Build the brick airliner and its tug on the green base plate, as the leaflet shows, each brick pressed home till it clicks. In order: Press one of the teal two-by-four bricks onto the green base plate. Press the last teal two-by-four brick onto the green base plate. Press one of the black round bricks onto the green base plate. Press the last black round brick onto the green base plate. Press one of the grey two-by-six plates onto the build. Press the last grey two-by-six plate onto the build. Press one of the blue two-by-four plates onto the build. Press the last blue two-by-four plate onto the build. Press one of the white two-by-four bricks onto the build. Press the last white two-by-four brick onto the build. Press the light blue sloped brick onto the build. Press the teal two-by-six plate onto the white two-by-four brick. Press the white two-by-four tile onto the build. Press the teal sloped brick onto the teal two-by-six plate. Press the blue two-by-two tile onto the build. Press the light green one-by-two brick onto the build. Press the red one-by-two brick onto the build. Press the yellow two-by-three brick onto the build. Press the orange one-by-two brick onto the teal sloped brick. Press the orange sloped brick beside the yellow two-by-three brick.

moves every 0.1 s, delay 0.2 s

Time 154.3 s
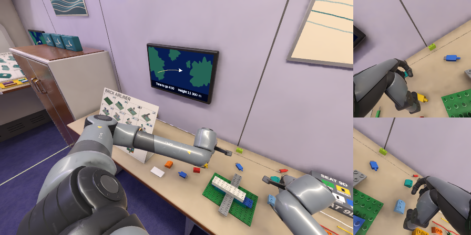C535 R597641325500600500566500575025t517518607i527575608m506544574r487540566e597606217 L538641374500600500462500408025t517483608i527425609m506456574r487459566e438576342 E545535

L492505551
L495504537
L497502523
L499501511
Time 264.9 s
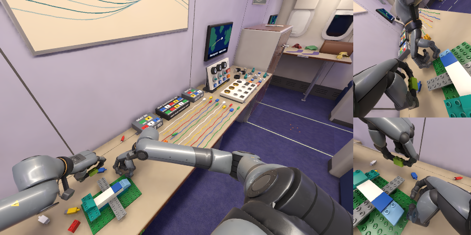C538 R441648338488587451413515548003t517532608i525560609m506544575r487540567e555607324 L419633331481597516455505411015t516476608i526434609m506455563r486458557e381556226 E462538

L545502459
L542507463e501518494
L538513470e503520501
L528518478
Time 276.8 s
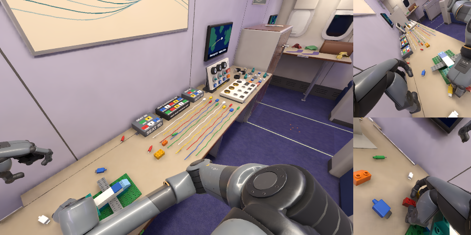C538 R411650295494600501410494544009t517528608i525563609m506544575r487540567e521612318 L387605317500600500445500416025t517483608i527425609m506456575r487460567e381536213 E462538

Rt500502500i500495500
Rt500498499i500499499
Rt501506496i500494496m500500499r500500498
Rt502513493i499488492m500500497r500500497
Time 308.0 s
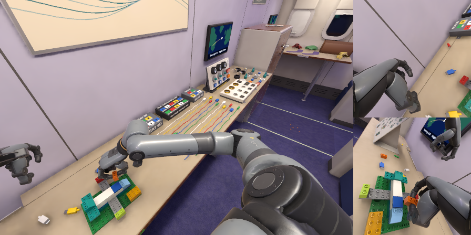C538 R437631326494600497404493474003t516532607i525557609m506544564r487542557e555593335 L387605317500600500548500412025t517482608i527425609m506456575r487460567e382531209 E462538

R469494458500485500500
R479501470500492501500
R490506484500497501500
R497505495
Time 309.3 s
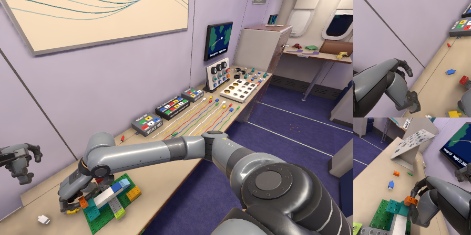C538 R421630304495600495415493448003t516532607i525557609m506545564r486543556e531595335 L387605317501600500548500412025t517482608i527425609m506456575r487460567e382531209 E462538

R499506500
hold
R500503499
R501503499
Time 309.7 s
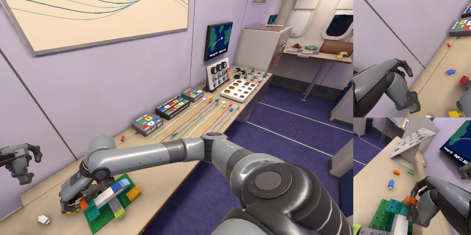C538 R421632304494600495414493449003t517532607i525557609m506545563r486543556e531596335 L387605317500600500548500412025t517482608i527425609m506456575r487460567e382531209 E462538

R502503500
R502503501
R501503502
R499503502
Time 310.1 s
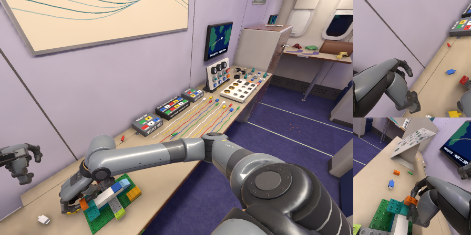C538 R421632304494600495414492449003t517532607i525557609m506545563r486543556e531596335 L387605317501600500548500412025t517482608i527425609m506456575r487460567e382531209 E462538

L501500501
R499503499
R500503498
R503503498
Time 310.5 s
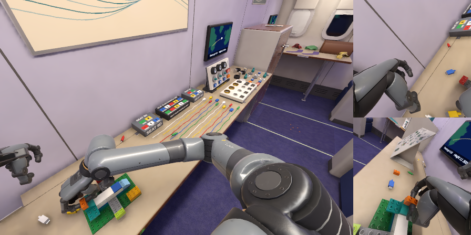C538 R420632304494600495414492449003t517531607i525557609m506545563r486543556e530596335 L387605317500600500548500412025t517482608i527425609m506456575r487460567e382531209 E462538

R504503500 L499500500
R502503503
R500504503 L500500500
R499505502
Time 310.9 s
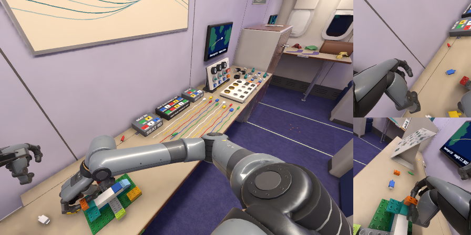C538 R421632304494600495414492449003t517532607i525557609m506545563r486543556e531596335 L387605317501600500548500412025t517482608i527425609m506456575r487460567e382531209 E462538

R499507501
R500509501
R500508500
hold
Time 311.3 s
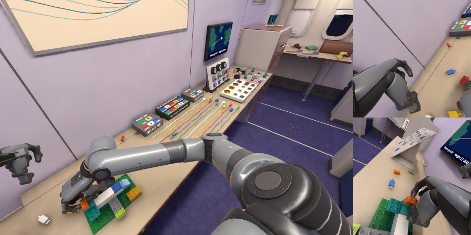C538 R421634304494600495414492449003t517531607i525557609m506545563r486543556e531597335 L387605317500600500548500412025t517482608i527425609m506456575r487460567e382531209 E462538

Rt505517492
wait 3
L501500502500501501500
L505499505500502502500e499504504
L509498508499503502500e497510506
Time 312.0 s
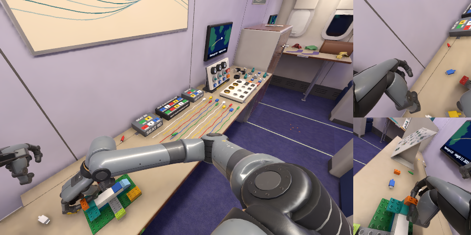C538 R421634304494600495414492449004t517531607i525557609m506545563r486543556e531597334 L387605317500600500548500412025t517482608i527425609m506456575r487460567e382531209 E462538

L512498510499504503500e497513510
L515497512499505504500e496517511
L517494513500506503500e496522511
L518492513500506503500e496524510
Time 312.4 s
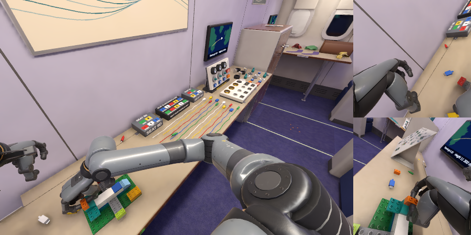C538 R421634304494600495414492449004t517531607i525557609m506545563r486543556e531597335 L391604320497600499544501410025t517482608i527425609m506456575r487460567e381534212 E462538

L517490512501505503500e497529511
L513488510501504502500e498532510
L508487507501502501500e498536507
Re501501499 L503485504e500538506
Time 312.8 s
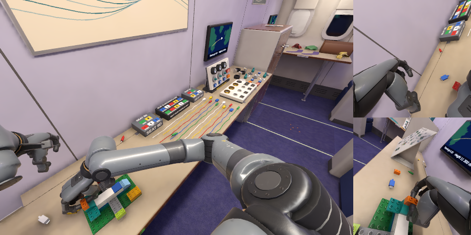C538 R421634304494600495414492449004t517531607i525557609m506545563r486543556e531597334 L398600326492600500536503407025t517482608i527425609m506456575r487460567e379545217 E462538

L497486500501499499500e502538503
L490487496501497498500e503537499
L485489492501495497500e505536499
L481491489500495497500e506534497
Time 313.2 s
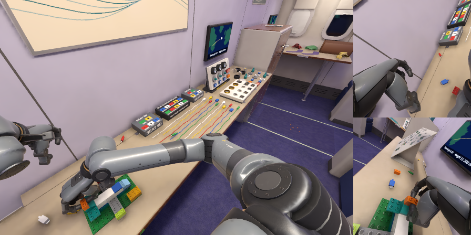C538 R421634304494600495414492449004t517531607i525557609m506545563r486543556e531597334 L400594327492600501535504406025t517482608i527425609m506456575r487460567e379561219 E462538

L480495487499495497500e506529495
L480498486499494497500e506524495
L482499487499495497500e506521496
L486500490499496498500e505516497
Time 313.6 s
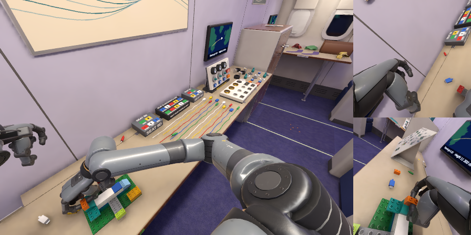C538 R421634304494600495414492449004t517531607i525557609m506545563r486543556e531597335 L393590322496600501542503409025t517482608i527425609m506456575r487460567e382576218 E462538

L490501494499497499500e503508498
Le501503499
L499501500
hold
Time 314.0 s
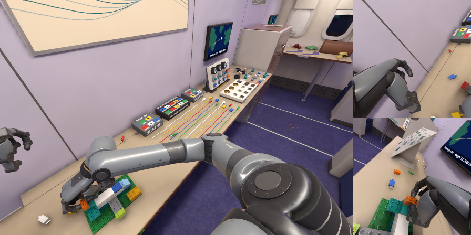C538 R421634304494600495414492449004t517531607i525557609m506545563r486543556e531597335 L387590318500600500548500412025t517482608i527425609m506456575r487460567e384583216 E462538

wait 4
L499501501
hold
hold
Rt505517494 L498500500
R500507501t502508497i499491495
R500507501500501499500t500499500i500499500 L499501501
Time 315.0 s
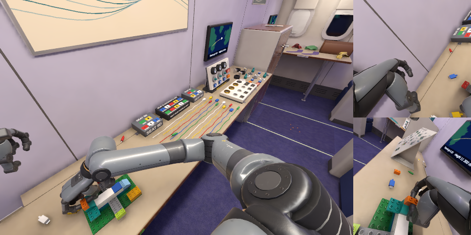C538 R421634304494600495414492449004t517531607i525557608m506545563r486543556e531597335 L387590318500600500548500412025t517482608i527425609m506456575r487460567e384583216 E462538

Ri500501500
R500505501t500498500i500502500
R500502501t500497500i500503500
R501499501t500496501i500503500
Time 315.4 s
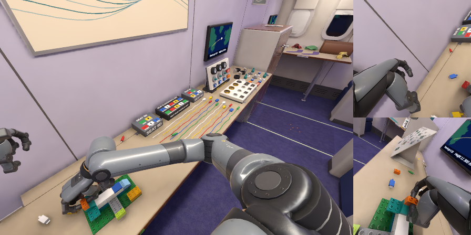C538 R421635304495600495414493449005t517530607i525557608m506545563r486543556e531597334 L387590318500600500548500412025t517482608i527425609m506456575r487460567e384583216 E462538

R501493501t500495500i501509500m500499505r500498504
R500486500t500498500i500506500m500500506r500499505
R499478500t500494501i501509501m500500506r500499505
R500472500t501492501i501509501m500500506r500499506
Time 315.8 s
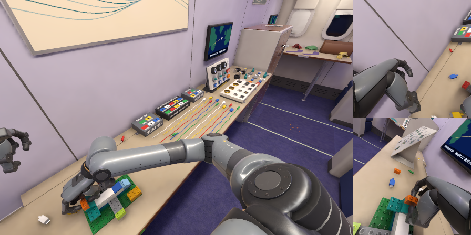C538 R421634304495600495414493450011t517526607i525562608m506545564r486543557e531597334 L387590318500600500548500412025t517482608i527425609m506456575r487460567e384583216 E462538

R500476500t501493501m500499505r500499505
R500484499m500499504r500499504
R500493500r500499502
Rm500500501
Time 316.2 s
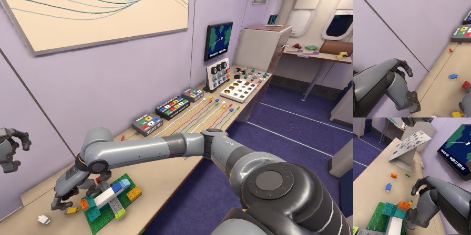C538 R421624304495600495414493449024t517518608i526573609m506544572r487541564e530593336 L387590318500600500548500412025t517482608i527425609m506456575r487460567e384583216 E462538

Rm500500501r500500501
hold
R500500499
B500500509
B500500526
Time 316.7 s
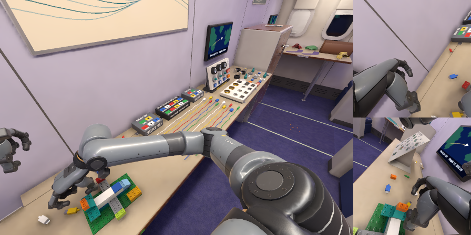C538 R421622304495600495414493449025t518517608i526574609m506544575r487540566e530592337 L387590318500600500548500412025t517482608i527425609m506456575r487460567e384583216 E462538

R499500499 L499500498 B500500546
B500500559
B500500564
R499500499 L499500499 B500500562
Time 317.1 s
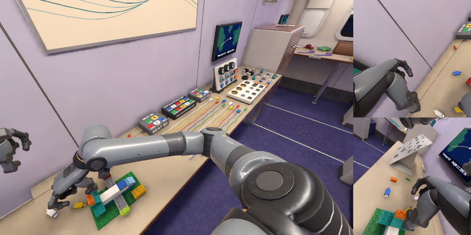C538 R421622304495600495414493450025t518517608i526574609m506544575r487540567e529592336 L387590317499600500548500412025t517482608i527425609m506456575r487460567e384583215 E462538

B500500554
B500500540
B500500522
R502500501 L502499501
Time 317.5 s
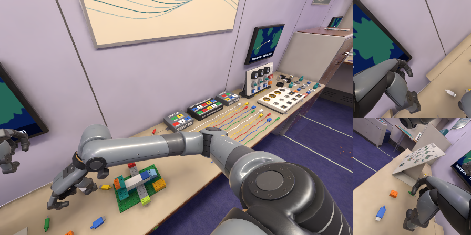C538 R421622304495600495414493449025t518517608i526575609m506544575r487540567e529592337 L387590317500600500548500412025t517482608i527425609m506456575r487460567e384583216 E462538

L503499502
hold
hold
hold
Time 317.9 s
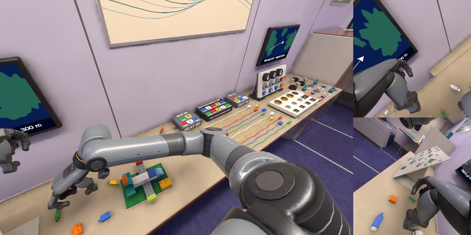C538 R421622304495600495414493449025t518517608i526575609m506544575r487540567e530592337 L387590317500600500548500412025t517482608i527425609m506456575r487460567e384583216 E462538

hold
L500500500
hold
hold
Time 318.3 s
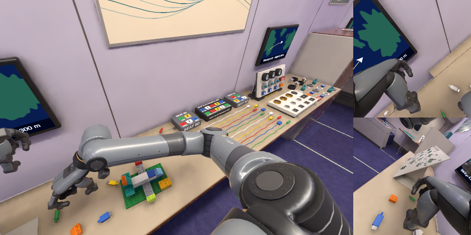C538 R421622304495600495414493449025t518517608i526575609m506544575r487540567e530592337 L387590317500600500548500412025t517482608i527425609m506456575r487460567e384583216 E462538

hold
E507505
E529518
E560538
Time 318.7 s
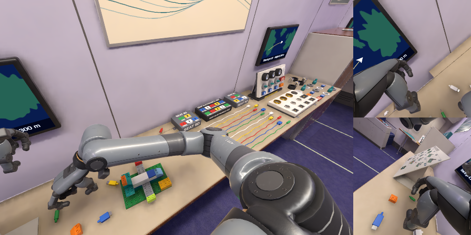C538 R421622304495600495414493450025t518517608i526575609m506544575r487540567e530592337 L387590318500600500548500412025t517482608i527425609m506456575r487460567e384583216 E462538

E587554
E597560
E585552
E555534
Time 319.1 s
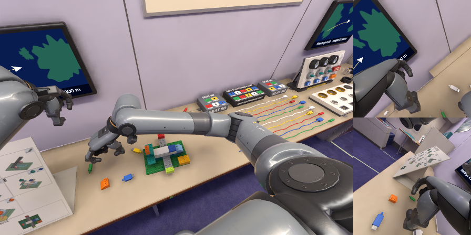C547 R442619323494600496404493473025t518517608i526575609m506544575r487540567e555590327 L412587345500600500524500403025t517482608i527425609m506456575r487460567e384580247 E477547

hold
hold
hold
hold
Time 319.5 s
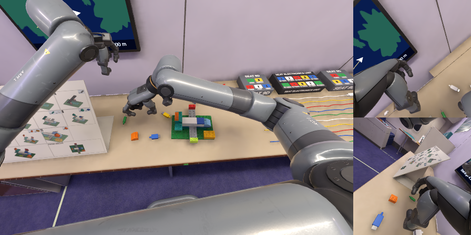C556 R465617336493600498400493497025t518517608i526575609m506544575r487540567e576588313 L442585364500600500500500400025t517482608i527425609m506456575r487460567e390578276 E491556

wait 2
R499502498500505500500
R497504497500511500500
R496507495500518499500
R495508494500525499500
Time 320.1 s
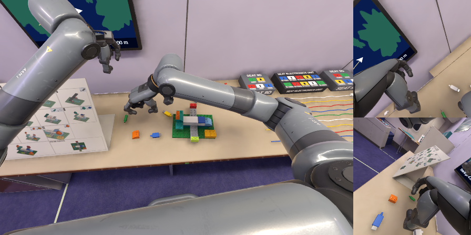C556 R465617336493600498400493501025t518517608i526575609m506544575r487540567e576588312 L442585364500600500499500400025t517482608i527425609m506456575r487460567e390578277 E491556

R495508493500528499500
R495508494501529499500
R495507494501530499500
R496507495500530498500
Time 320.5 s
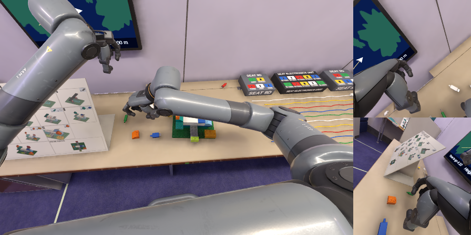C556 R464621334494600500406495534025t518517608i526575609m506544575r487540567e575594308 L442585365500600500499500400025t517482608i527425609m506456575r487460567e390578277 E491556

R496507495500530498500
R495507496500530499500
R495507496499530499500
R496507495499530499500
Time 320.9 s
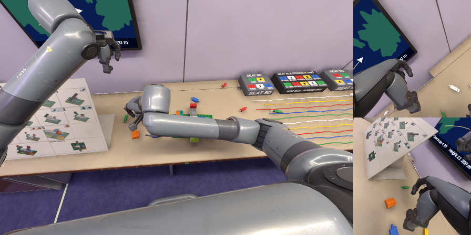C556 R462624332497600502430497572025t518517608i526575609m506544575r487540567e567602304 L442585365500600500499500400025t517482608i527425609m506456575r487460567e390578277 E491556

R496508495500530499500
R495508495499529499500
R495509495499528499500e469506492
R495510495499525499500
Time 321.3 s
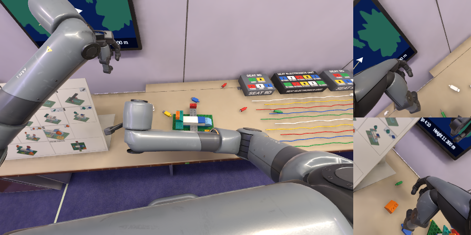C556 R460627330498600501469498595025t518517608i526575609m506544575r487540567e555608299 L442585365500600500499500400025t517482608i527425609m506456575r487460567e390578277 E491556

R497510496500516499500
R498510497500508499500
R499507498
hold
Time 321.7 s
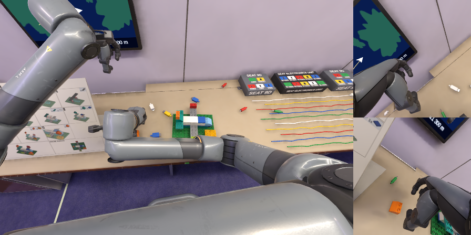C556 R458631328500600500504500600025t518517608i526575609m506544575r487540567e544611295 L442585365500600500499500400025t517482608i527425609m506456575r487460567e391578277 E491556

hold
hold
R497512499500499500500
R494524498500498500500
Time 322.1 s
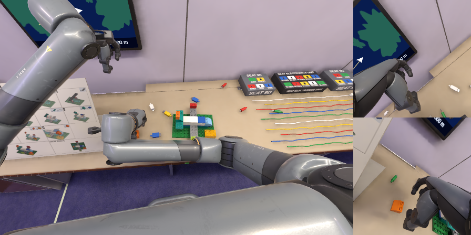C556 R458633328500600500506500600025t518517608i526575609m506544575r487540567e543611294 L442585365500600500499500400025t517482608i527425609m506456575r487460567e390578277 E491556

R496527499
R499522500t500503500i500497500
R500516500t500506500i500495500
R500510500i500495500
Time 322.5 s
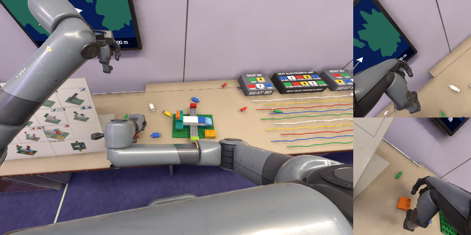C556 R456642327501600500505500600025t518517608i526574609m506544575r487540567e543612293 L442585365500600500499500400025t517482608i527425609m506456575r487460567e390578277 E491556

Ri500495500
Ri500494500
R500500500t500501500i500494500
Rt500500499i500497499
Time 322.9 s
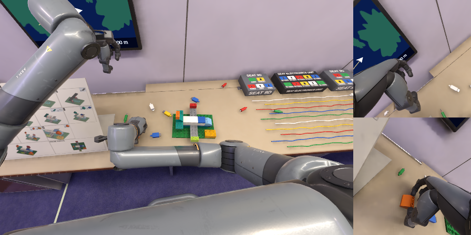C556 R456646327500600500505500600017t518523608i526569609m506544575r487540567e544613292 L442585365500600500499500400025t517482608i527425609m506456575r487460567e390578277 E491556

Rt501508497i500492496m500500498r500500498
Rt501515494i499487492m500500497r500500497
Rt502517494i499485492
Rt502519493i499482490m500500497r500500497
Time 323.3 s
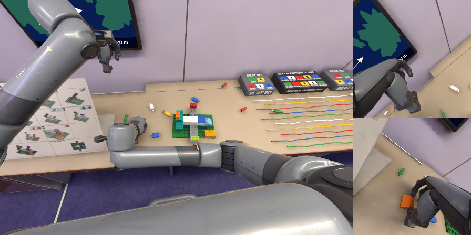C556 R456646327500600500505500600015t517523608i526565609m506544574r487540566e544613292 L442585365500600500499500400025t517482608i527425609m506456575r487460567e390578277 E491556

Rm500500497r500500497
Rm500500497
Rm500500497r500500497
R500500500
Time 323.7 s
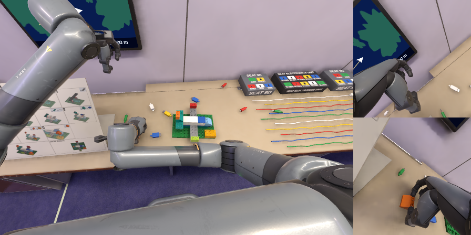C556 R456646327500600500505500600014t517524608i526566609m506544570r487540562e544613292 L442585365500600500499500400025t517482608i527425609m506456575r487460567e390578277 E491556

R500499500m500500497r500500497
hold
R500498500m500500497r500501498
R500496500
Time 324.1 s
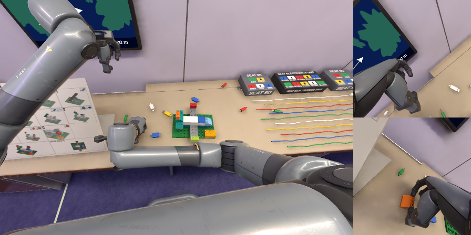C556 R456645327500600500505500600014t517524608i526566609m506544567r487540559e544613292 L442585365500600500499500400025t517482608i527425609m506456575r487460567e390578277 E491556

R500494500e501497503
R500487500m500501498r500501499e500496505
R501479500500498500500
R503466499499488500500
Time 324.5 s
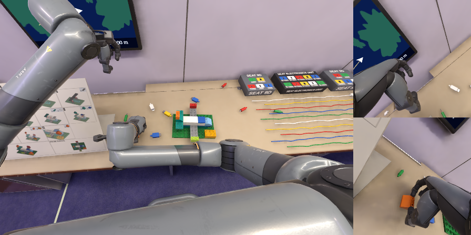C556 R456644327500600500505500600014t517524608i526566609m506544564r487541557e544613292 L442585365500600500499500400025t517482608i527425609m506456575r487460567e390578277 E491556

R508457500499478500500
R518462500499471500500e534490516
R527472500499469500500e546490513
R531481500499469500500e551490506
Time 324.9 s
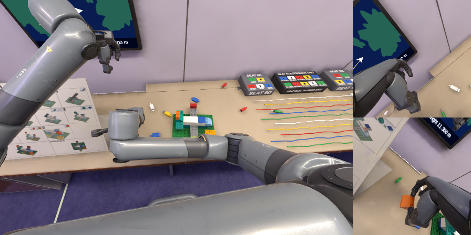C556 R459628327500600499482501598015t517524608i526566609m506545563r487542557e548610297 L442585365500600500499500400025t517482608i527425609m506456575r487460567e391578277 E491556

R531488500499470500500e551489501
R527494503499470500500e548486499
R523496507499469500500
R524498507499469500500
